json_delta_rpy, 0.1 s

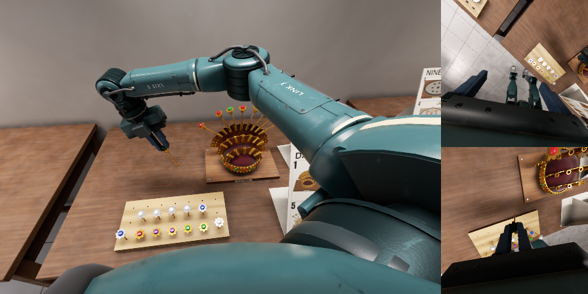R 527 -136 232, -16 -26 -95, -46 -84 30, 14. L 450 201 484, 0 0 -100, 0 -100 0, 110. Base. Head -36 46. Camera 95 -47 637, 57 -41 -72, -58 -81 0

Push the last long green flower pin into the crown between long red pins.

{"right": {"position": {"x": 3.9, "y": -23.6, "z": 7.2}, "rotation": {"roll": -2.8, "pitch": 1.5, "yaw": 0.1}, "grip": 0.00}}
